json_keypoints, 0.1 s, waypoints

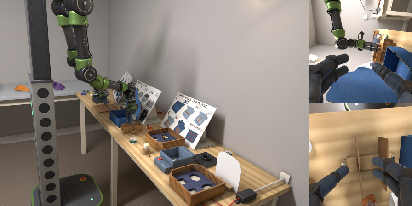R 421 -189 88, 0 10 -99, 0 99 10, 40, tips 0 -29 145, 12 28 147, -12 28 147. L 374 168 173, 1 -99 10, 0 -10 -99, 40, tips 0 29 146, 12 -28 147, -12 -28 147. Base. Camera -244 -1605 714, 49 82 -29, 86 -50 6
{"right": {"points": [420.8, -201.3, 206.9, 421.3, -218.5, 84.5, 421.0, -159.0, 90.7], "thumb": [0.0, -29.0, 145.3], "index": [11.5, 27.9, 146.8], "middle": [-11.5, 27.9, 146.8]}, "left": {"points": [372.8, 287.2, 160.7, 373.9, 164.8, 142.8, 373.8, 170.9, 202.8], "thumb": [0.0, 29.1, 145.6], "index": [11.5, -28.4, 147.0], "middle": [-11.5, -28.4, 147.0]}, "base": [0.0, 0.0, 0.000]}

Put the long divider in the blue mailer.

{"right": {"points": [425.1, -201.7, 205.2, 424.9, -219.0, 82.6, 425.2, -159.1, 89.0], "thumb": [0.0, -29.3, 145.3], "index": [11.5, 28.3, 146.9], "middle": [-11.5, 28.3, 146.9]}, "left": {"points": [377.4, 286.9, 158.1, 378.1, 164.4, 140.9, 378.5, 170.8, 200.7], "thumb": [0.0, 30.0, 144.8], "index": [11.5, -27.3, 146.3], "middle": [-11.5, -27.3, 146.3]}, "base": [-0.4, 0.1, 0.000]}
